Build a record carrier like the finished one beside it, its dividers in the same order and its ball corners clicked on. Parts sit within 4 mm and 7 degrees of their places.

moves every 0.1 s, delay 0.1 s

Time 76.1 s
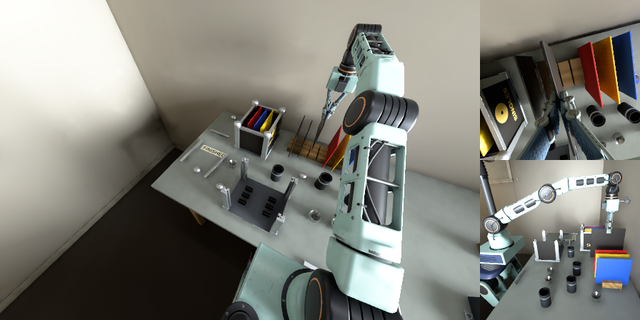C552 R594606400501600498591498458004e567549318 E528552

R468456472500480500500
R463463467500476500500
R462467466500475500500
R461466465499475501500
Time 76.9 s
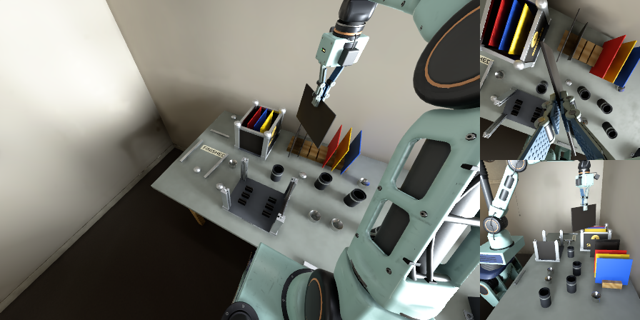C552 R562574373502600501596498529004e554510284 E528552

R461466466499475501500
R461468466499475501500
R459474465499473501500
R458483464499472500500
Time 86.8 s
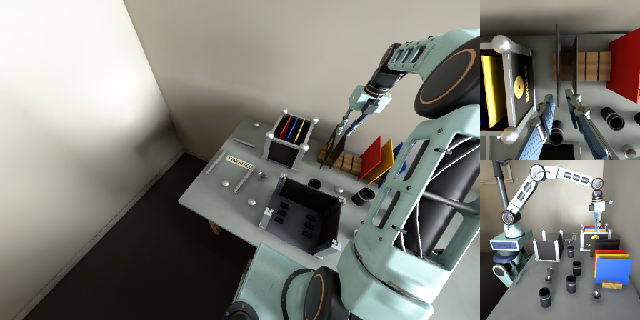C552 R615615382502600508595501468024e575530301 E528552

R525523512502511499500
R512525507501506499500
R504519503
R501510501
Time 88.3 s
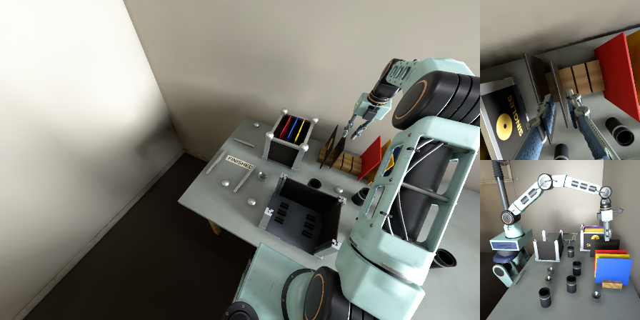C552 R624630387506599509589499454024e578538307 E528552

R499529501
R499524500
R499515500
R500506500
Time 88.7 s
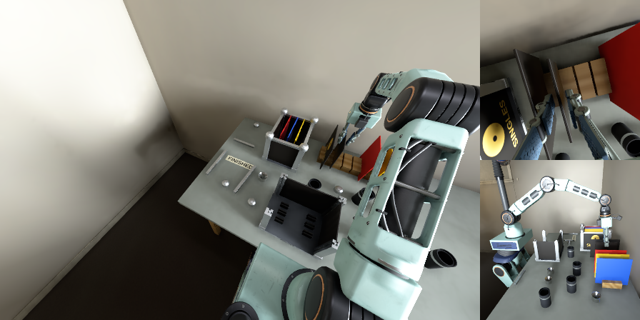C552 R624638387506599508588498453024e578541309 E528552

hold
hold
hold
R500499500500500500476
hold
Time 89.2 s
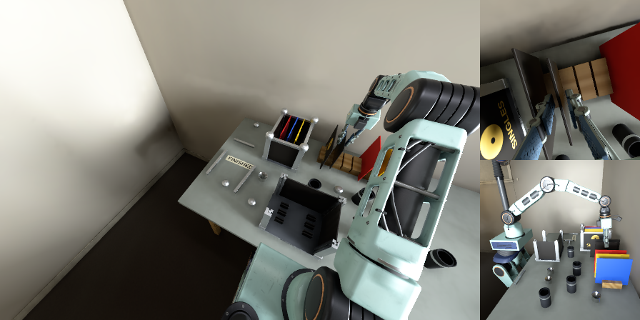C552 R624639387506599508588498453022e578541309 E528552

hold
hold
hold
hold
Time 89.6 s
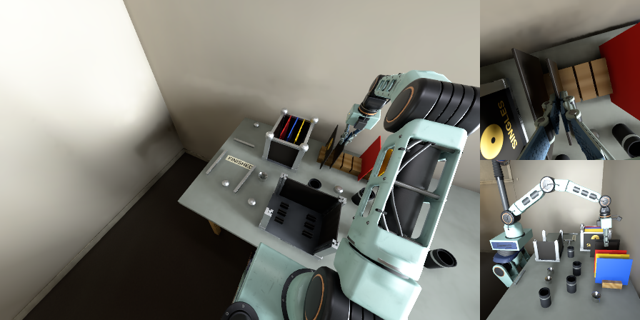C552 R624639387506599508588498453004e578541309 E528552

R500495500
R500487500
R500472500
R500455500
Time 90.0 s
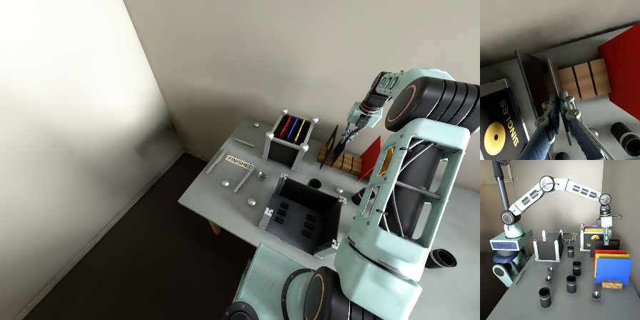C552 R624633387506599508588498453004e577539308 E528552

R499444499
R498439499
R494440495
R487442490
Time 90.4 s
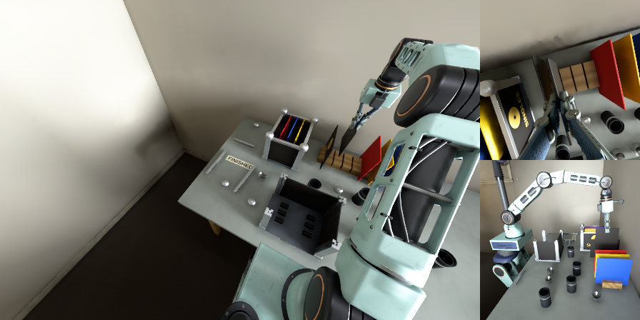C552 R622604386506599508588498453004e575533304 E528552

R476449482
R466460474
R458473467
R453486463
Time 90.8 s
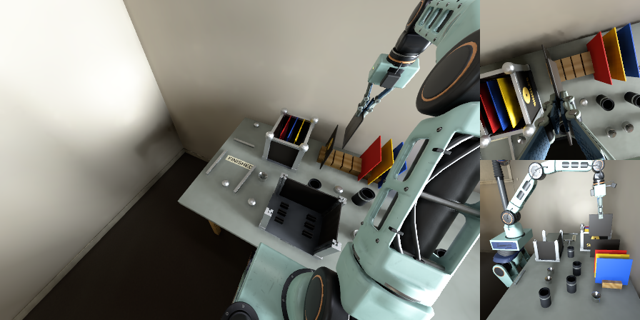C552 R609589376507599509588498453004e565517291 E528552

R451497462
R451502462499500501500
R451504462
R452504462
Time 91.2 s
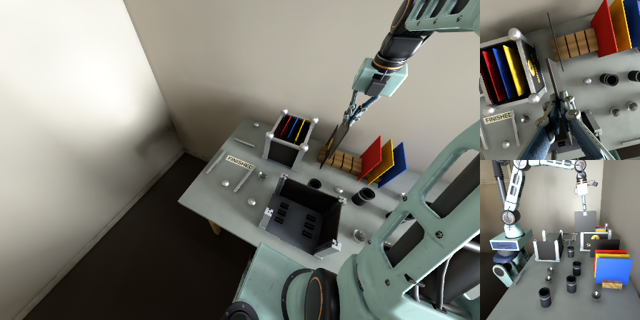C552 R588589360507599509588498453004e553505272 E528552

R451504462500500502500
R451503463
R451504462
R450504462
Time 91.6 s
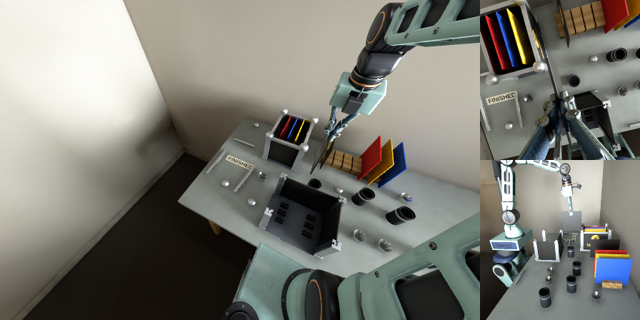C552 R564591341506599510588499453004e544499252 E528552

R451503463
R451503463
R452504463
R453504465
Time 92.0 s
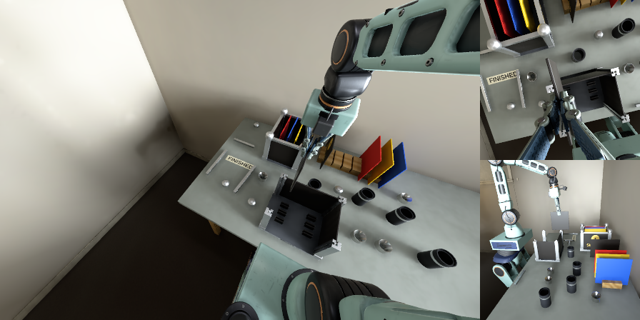C552 R545593327506599510588499453004e539499235 E528552

R461503471499500502500
R473501480
R485501489
R494500496
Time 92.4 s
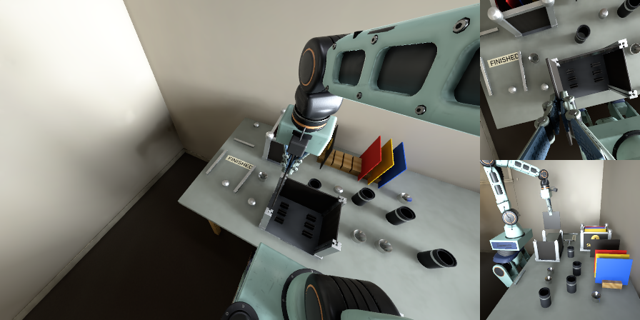C552 R532594317505599509588500453004e538500226 E528552

hold
hold
R501505502
R502510504
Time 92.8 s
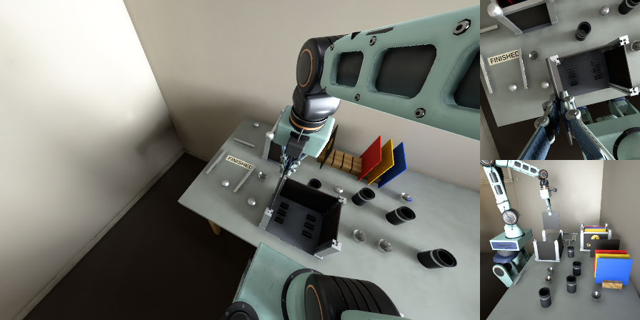C552 R532595317505600509588500453004e538500226 E528552

R502510503
R500507501
R500506500
R500506500
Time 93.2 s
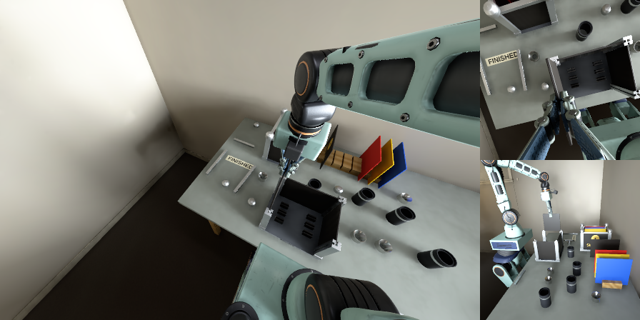C552 R533599318505599509588500453004e538500228 E528552

R500504500
hold
hold
hold
R500492500
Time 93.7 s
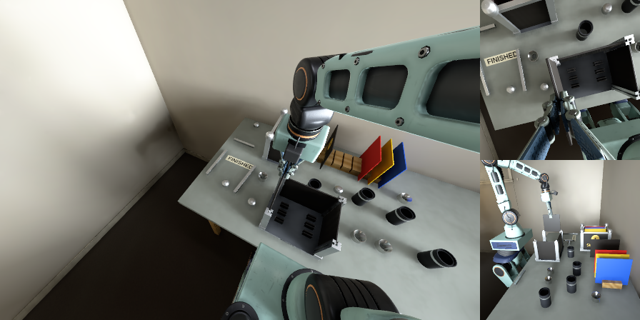C552 R533599318505599509588500453004e538500229 E528552

R500486500
R500487498502500500500
R500491497503500499500
R500495497502500499500
